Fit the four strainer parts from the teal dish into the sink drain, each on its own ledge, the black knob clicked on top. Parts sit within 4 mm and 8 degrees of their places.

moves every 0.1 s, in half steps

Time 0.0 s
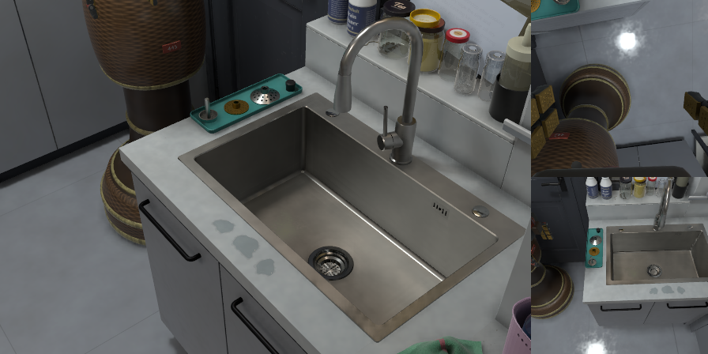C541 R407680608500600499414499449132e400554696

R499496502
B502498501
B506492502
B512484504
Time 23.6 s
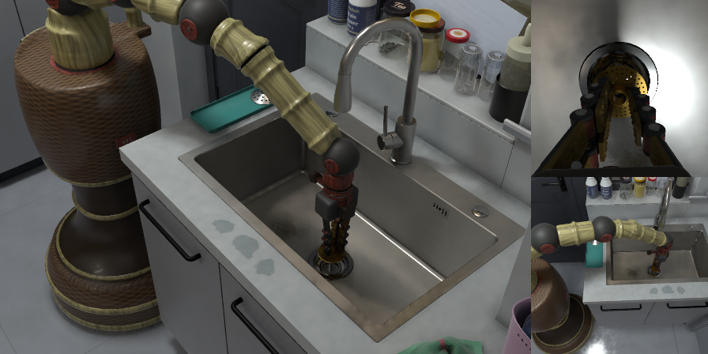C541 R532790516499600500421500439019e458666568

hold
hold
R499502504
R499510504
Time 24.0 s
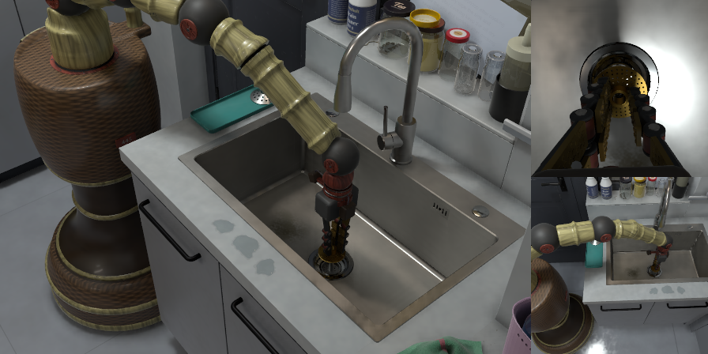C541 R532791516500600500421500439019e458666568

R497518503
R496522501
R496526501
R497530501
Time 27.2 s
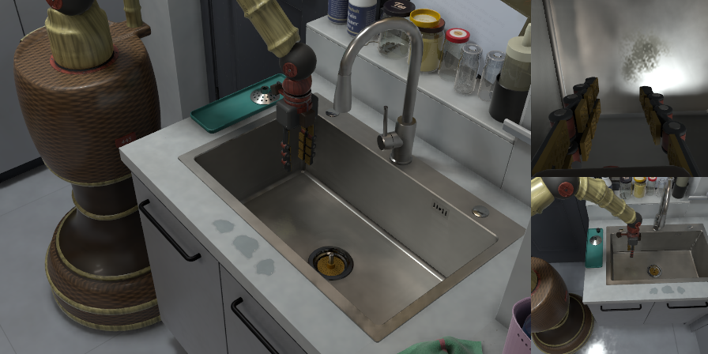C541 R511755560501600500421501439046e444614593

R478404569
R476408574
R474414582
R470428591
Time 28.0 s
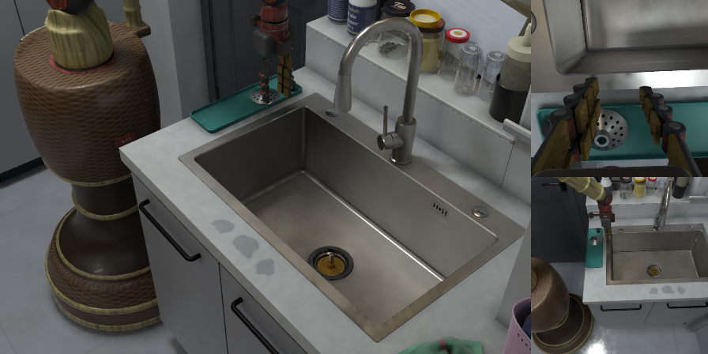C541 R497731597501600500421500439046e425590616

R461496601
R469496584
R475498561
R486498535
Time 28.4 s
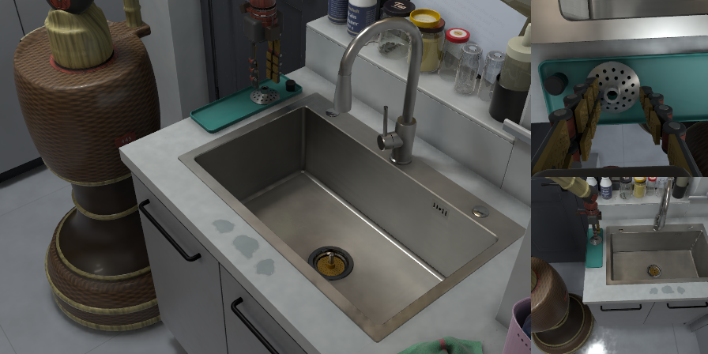C541 R491731613500600500421500439046e420587624

R495498515
hold
R498498499500500500500
R498496499
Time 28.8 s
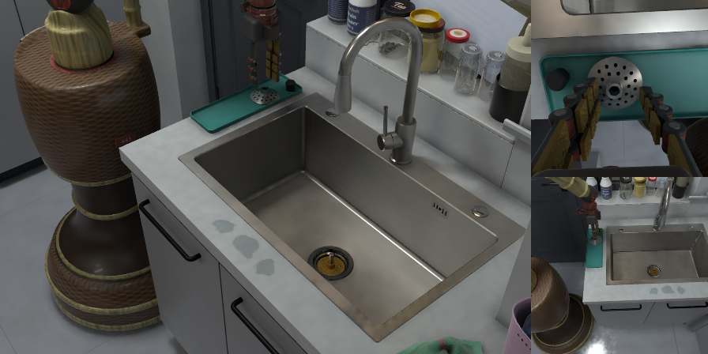C541 R491731614500600500421500439046e420587624

hold
R499502504500500500492
R499514508
R501524509
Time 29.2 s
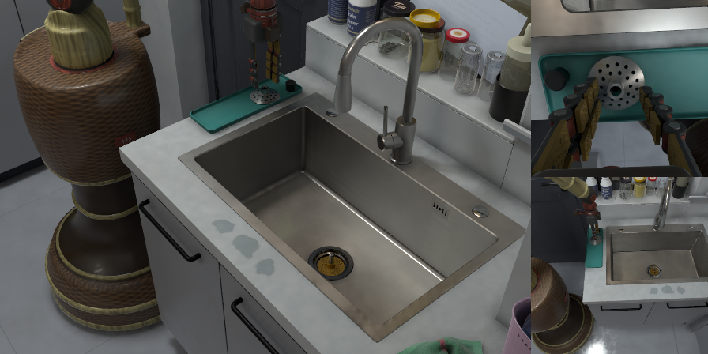C541 R492734615500600500421500439046e421587625

R502530507
R501528504
R497522503
R497510501
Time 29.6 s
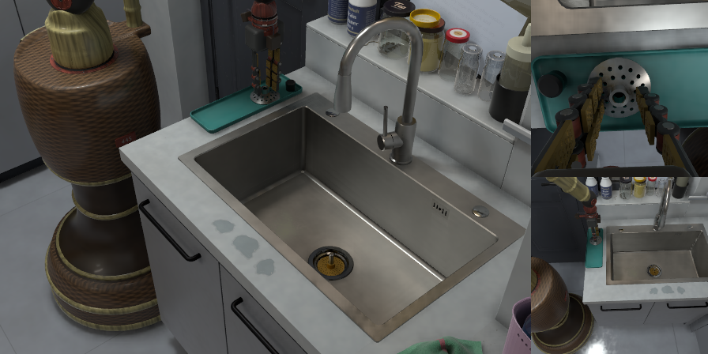C541 R492740616499600500421500439038e425590624

hold
R498498499
R497498501501500498462
hold
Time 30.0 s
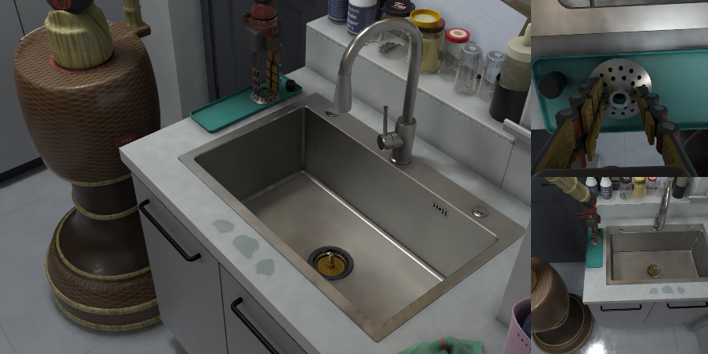C541 R492740616500600500421500439038e425591624

hold
hold
hold
hold
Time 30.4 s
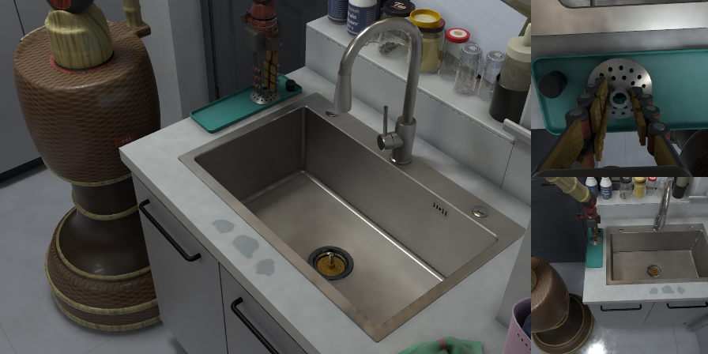C541 R492740616500600500421500439021e425591624

R496496499
hold
hold
hold
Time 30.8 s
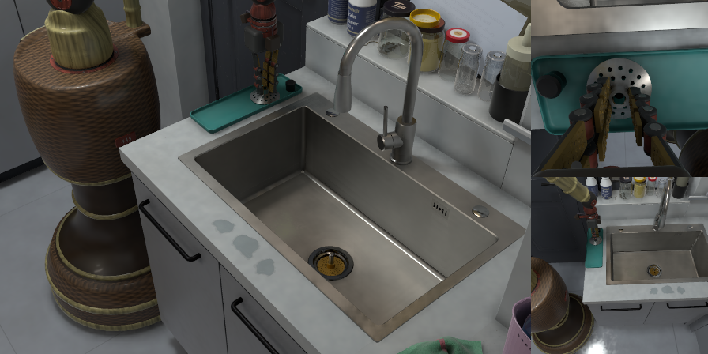C541 R492740616500600500421500439020e425591624

R497492501
R497474501
R498454499
R498444499
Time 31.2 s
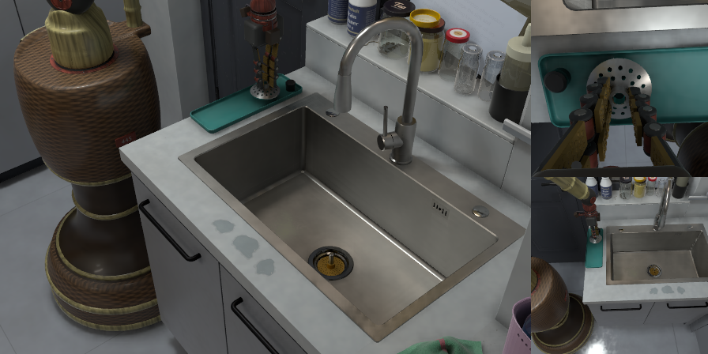C541 R492734616501600500421501439020e422588625

R497450501
R499468502
hold
hold
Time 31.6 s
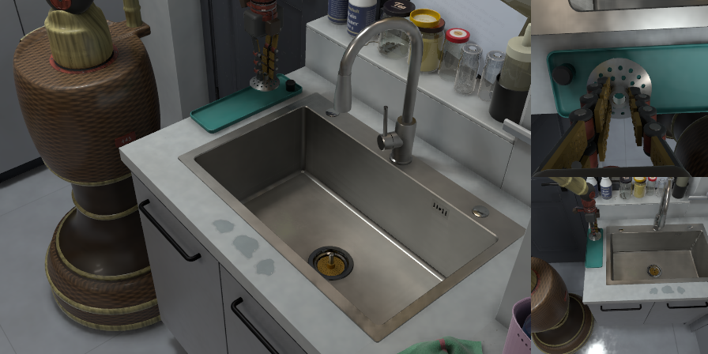C541 R492729616500600500421500439020e419586625

R498498499
hold
R496496499
R496498499
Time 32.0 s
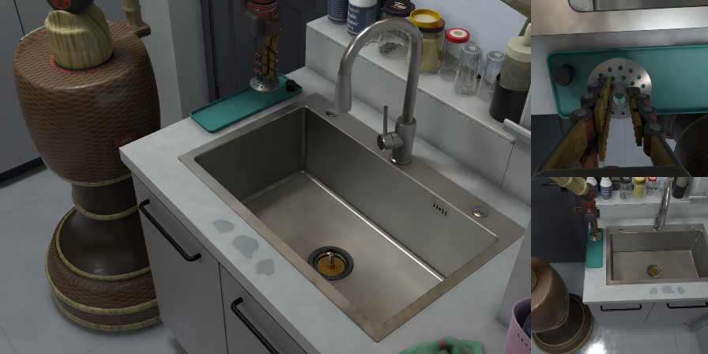C541 R492729616500600500421500439020e419586625

hold
hold
hold
R505496479
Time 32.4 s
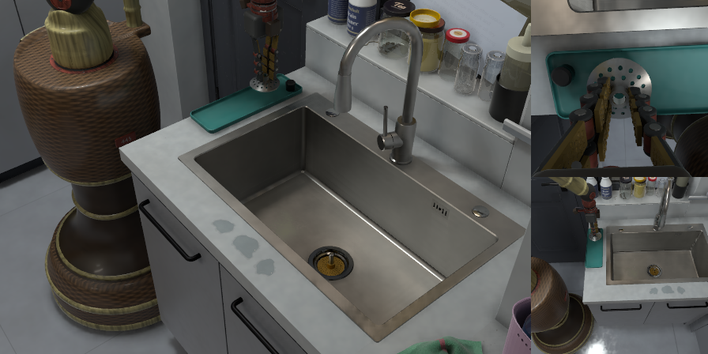C541 R492730615500600500421500439020e419586625

R514496454
R526498424
R535500406
R539504395
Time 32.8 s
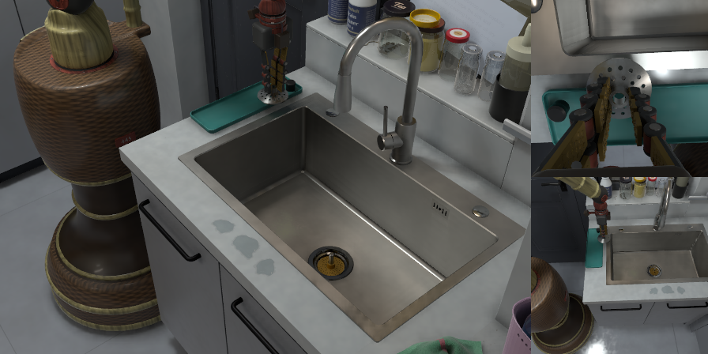C541 R499730599500600501421501439020e423589619

R537510392
R535524394
R534538397
R529554404
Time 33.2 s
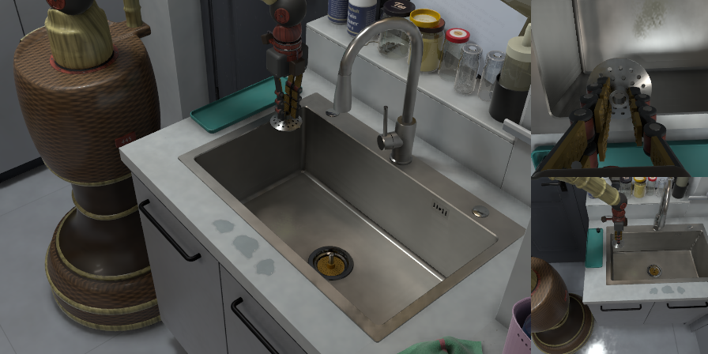C541 R506737577500600501421500439020e432597607

R526566414
R521578422
R519584428
R517590432
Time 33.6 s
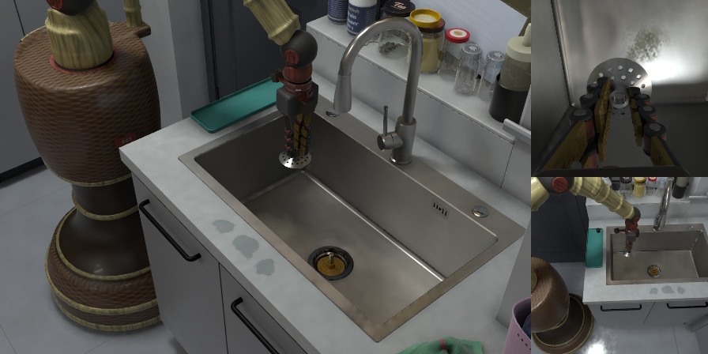C541 R511754561500600501421500439020e442610596

R517590432
R517590432
R521586429
R526580424
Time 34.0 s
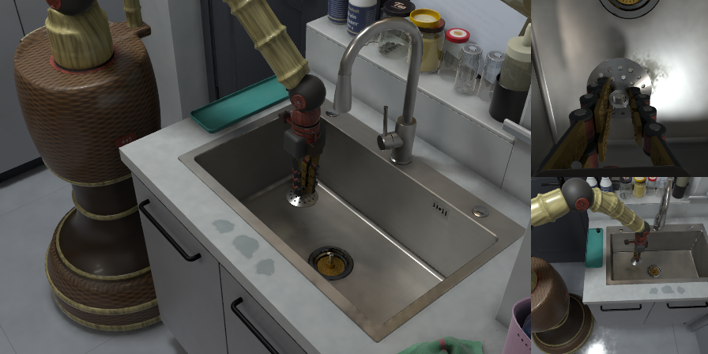C541 R516772546499600501421500439020e450628585

R535570417
R541558413
R546548410
R549534415
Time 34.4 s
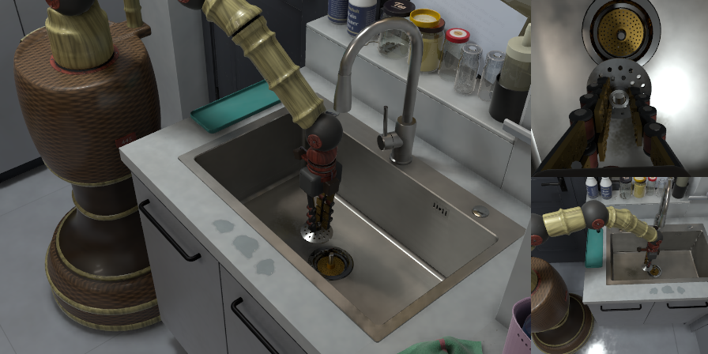C541 R525785527499600501421500439020e455648574

R546524423
R537512443
R523504464
R510498482
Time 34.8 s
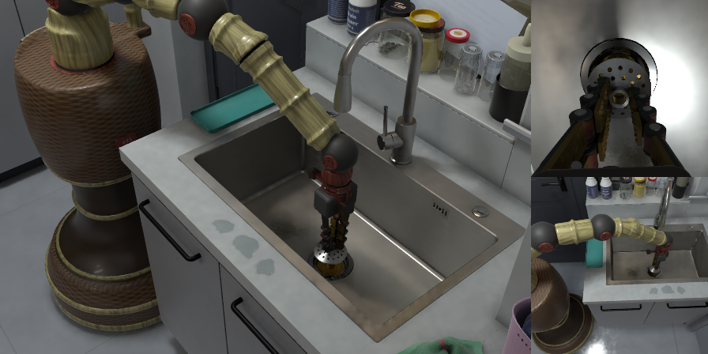C541 R532788516500600500421500439020e458663569

hold
hold
hold
hold
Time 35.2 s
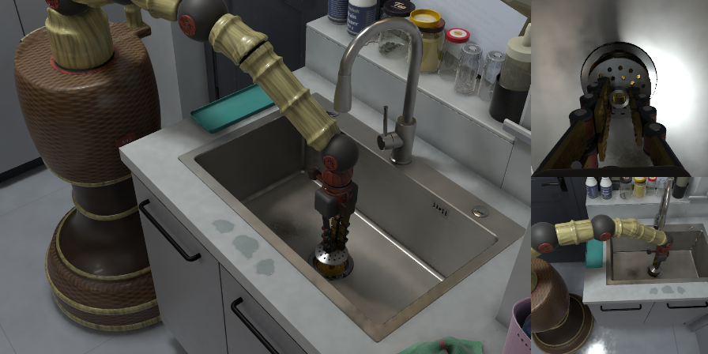C541 R532788516500600500421500439020e458664569

hold
R499494502
hold
hold
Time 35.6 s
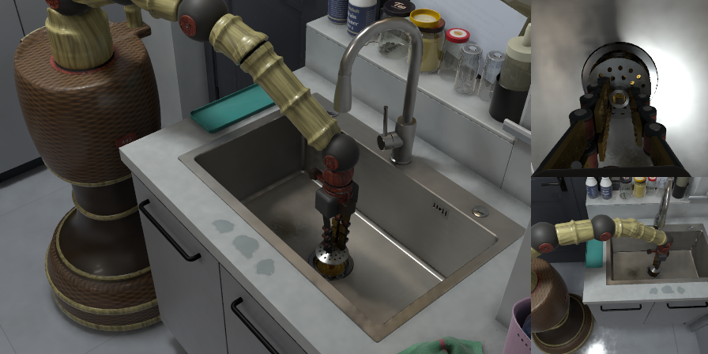C541 R532788516500600500421500439020e458664569

hold
R497504501
R495512502
R495522502
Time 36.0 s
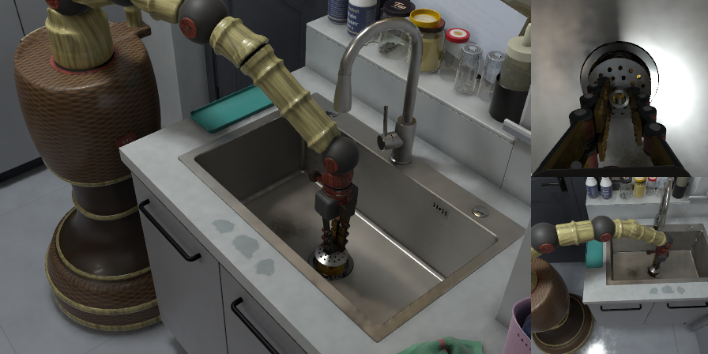C541 R532790516500600500421500439020e458665569

R497526501
R497532501
R497536501
R498528499
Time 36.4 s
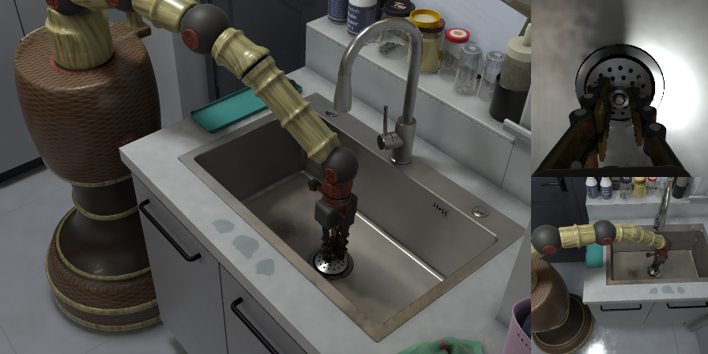C541 R532798516500600500421500439020e459672568

R497518501
R497504501
R495502502
hold
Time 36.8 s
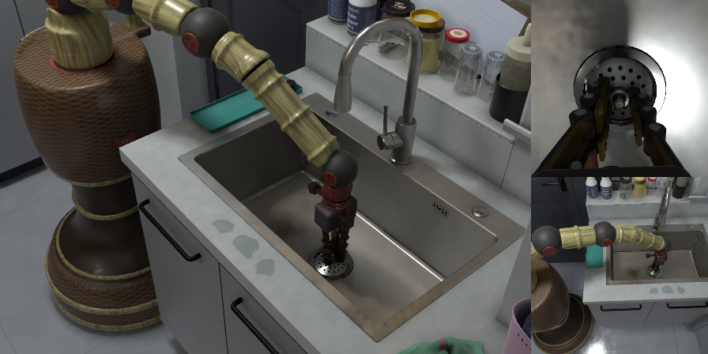C541 R532799516500600500421500439020e459674568

hold
R495502502500500500512
hold
hold
